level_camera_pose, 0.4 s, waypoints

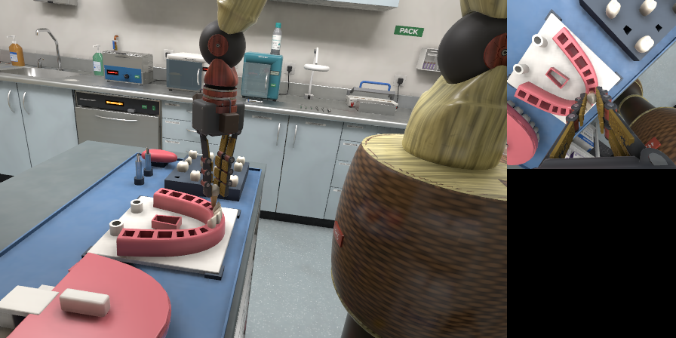R -54 296 609, 0 100 0, 79 0 62, 19. Base. Camera 404, 4 38 92, 100 -10 0
R487574402500600500579500562019 B500500500

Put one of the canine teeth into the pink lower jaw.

R486574403500600500579500562000 B501500500
